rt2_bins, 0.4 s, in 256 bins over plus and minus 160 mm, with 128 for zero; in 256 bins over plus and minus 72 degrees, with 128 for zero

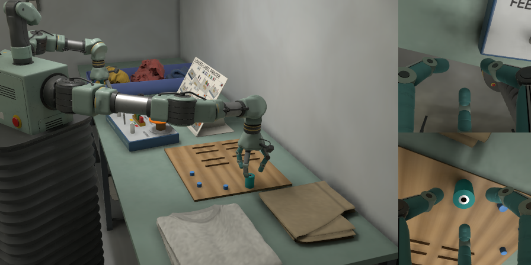R 445 -664 80, 0 1 -100, -71 71 1, 63, tips 0 -39 147, 35 20 147, -34 20 147. L 601 277 123, 0 -1 -100, 17 -99 1, 48, tips 0 32 146, 27 -16 146, -28 -16 146. Base. Camera -865 -1405 866, 74 55 -40, 60 -80 0

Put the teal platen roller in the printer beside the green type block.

0 129 129 128 128 128 128 141 128 128 128 128 128 128 128 128 128 128 128 128 128 128 128 170 128 128 128 128 128 128 128 128 128 128 128 128
